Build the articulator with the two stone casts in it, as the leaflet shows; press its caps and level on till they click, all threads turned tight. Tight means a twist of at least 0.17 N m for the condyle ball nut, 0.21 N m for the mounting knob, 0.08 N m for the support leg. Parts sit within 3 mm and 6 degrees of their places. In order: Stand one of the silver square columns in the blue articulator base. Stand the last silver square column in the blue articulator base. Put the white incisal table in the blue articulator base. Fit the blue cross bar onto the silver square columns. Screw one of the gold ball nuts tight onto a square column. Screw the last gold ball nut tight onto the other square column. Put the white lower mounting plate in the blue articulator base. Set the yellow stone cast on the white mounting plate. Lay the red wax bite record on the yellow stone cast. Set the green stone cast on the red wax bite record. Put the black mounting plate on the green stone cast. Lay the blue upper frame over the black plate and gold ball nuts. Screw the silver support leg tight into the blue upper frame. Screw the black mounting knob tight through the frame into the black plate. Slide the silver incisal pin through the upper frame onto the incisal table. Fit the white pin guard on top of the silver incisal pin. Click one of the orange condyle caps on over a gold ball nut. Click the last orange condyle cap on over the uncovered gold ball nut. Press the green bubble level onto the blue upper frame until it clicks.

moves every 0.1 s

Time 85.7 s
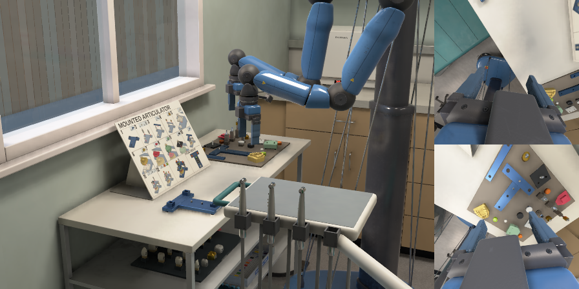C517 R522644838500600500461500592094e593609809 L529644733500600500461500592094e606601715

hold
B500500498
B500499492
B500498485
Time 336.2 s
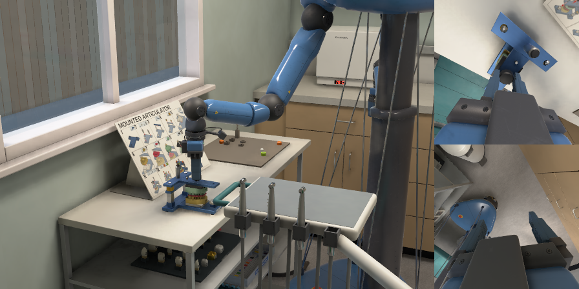C517 R695666913500600500582500557094e681631838 L484664693500600500513500599031e549615738

L500502500500553500500
L500502500500553499500
L500502500500552499500
L501502500500553500500
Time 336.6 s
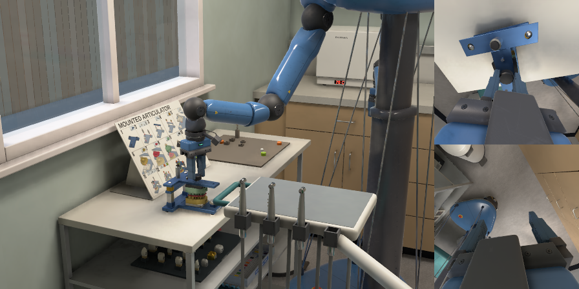C517 R695666913500600500582500557094e681631838 L484664693501600500580500559031e549615738

L501502500500553500500
L501502500500553500500
L500502500500553500500
L500502499500553500500
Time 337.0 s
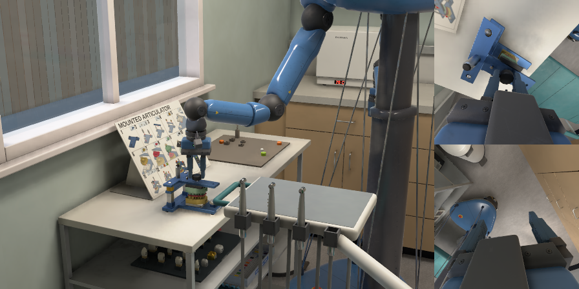C517 R695666913500600500582500557094e681631838 L484664693500600500600500492031e549615738

L500502499500550500500
L500501499500536500500
L500499500500521500510
L500499500500509500509
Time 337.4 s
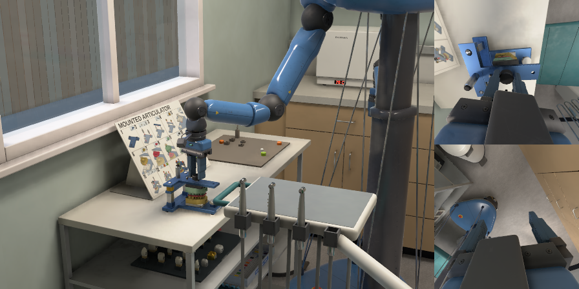C517 R695666913500600500582500557094e681631838 L484664693500600500574500433031e549615738

hold
L500499500500501500500
L500499500500497500500
L500500500500477500500
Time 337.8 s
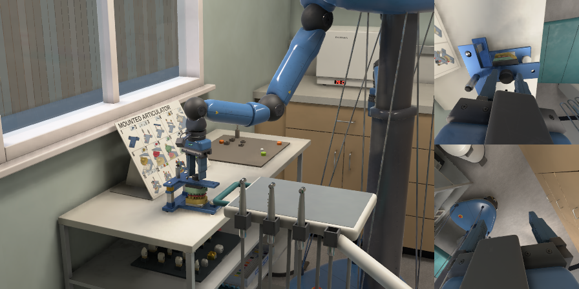C517 R695666913500600500582500557094e681631838 L484664693500600500573500432040e549615738

L500500500500457500500
L500500500500449500500
L500500499500447500500
L500500499500447500500
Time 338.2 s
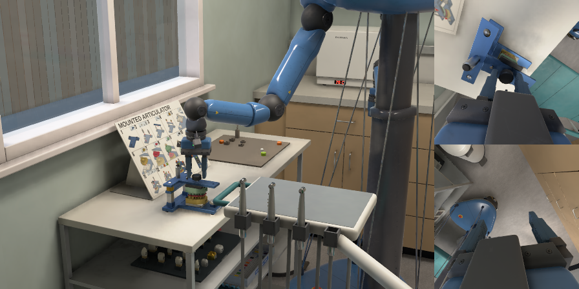C517 R695666913500600500582500557094e681631838 L484664693500600500600500500040e549615738

L500500500500447500500
L500500500500447499500
L500500500500447499500
L500499500500447500500
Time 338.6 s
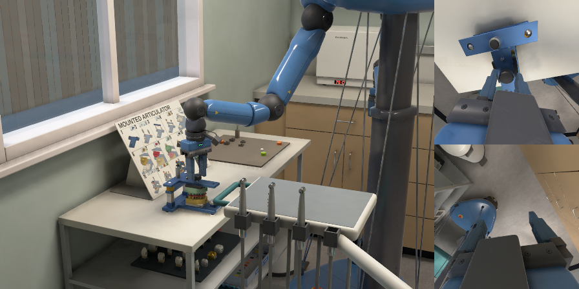C517 R695666913500600500582500557094e681631838 L484664693501600500575499566040e549615738

L500499500500447500500
L500500500500447500500
L500500500499447500500
L500500500499447500500
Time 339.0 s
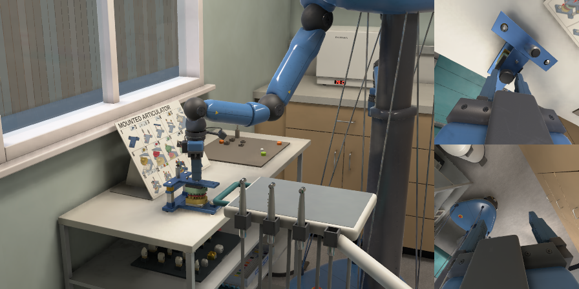C517 R695666913500600500582500557094e681631838 L484664693500600500493500600040e549615738

L500500500500447500500
L501500500500447500500
L501499500500447500500
L500499500500447500500
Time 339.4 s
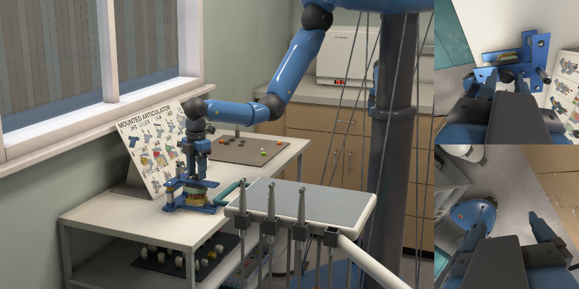C517 R695666913500600500582500557094e681631838 L484664693501600500429501570040e549615738

L500500499500447500500
L500500499500447500500
L500500500500447500500
L500500500500447500500
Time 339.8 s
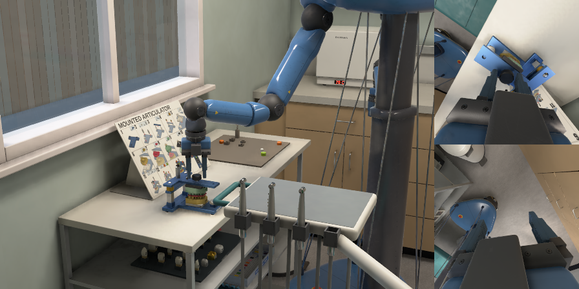C517 R695666913500600500582500557094e681631838 L484664693501600500400501495040e549615738

L500500500499447500500
L500499500499447500500
L500499500500447500500
L500500500500447500500
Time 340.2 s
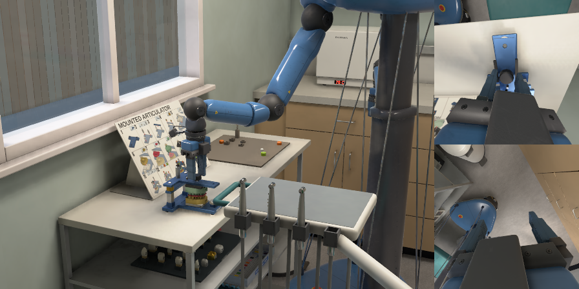C517 R695666913500600500582500557094e681631838 L484664693501600500436500424040e549615738

L500500500499447500500
L500500500499447500500
L500500500500451501500
L500500500500470500500
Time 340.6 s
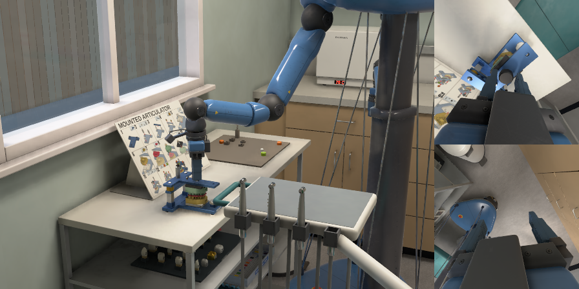C517 R695666913500600500582500557094e681631838 L484664693501600500511500401040e549615738

L500499500500490500500
hold
L500500500500500500460
hold
hold
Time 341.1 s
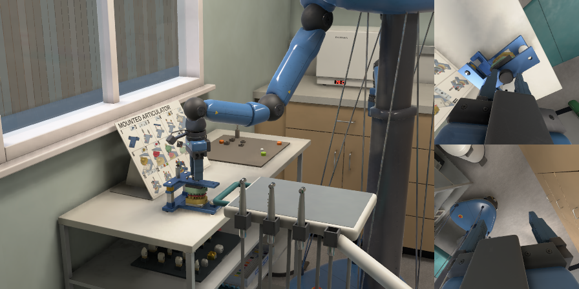C517 R695666913500600500582500557094e681631838 L484664693500600500529500404040e549615738

hold
hold
hold
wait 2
L501501500
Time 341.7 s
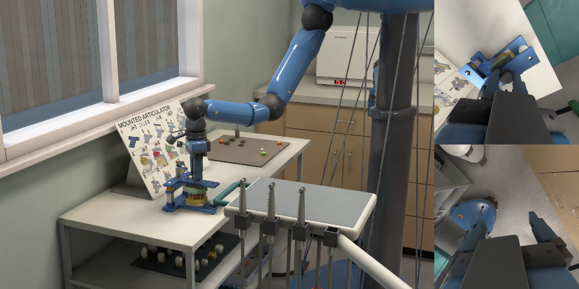C517 R695666913500600500582500557094e681631838 L484664693500600500529500404031e549615738

L501502500500504500500
L500502500500522500500
L500502500500542500500
L500502499500551500500
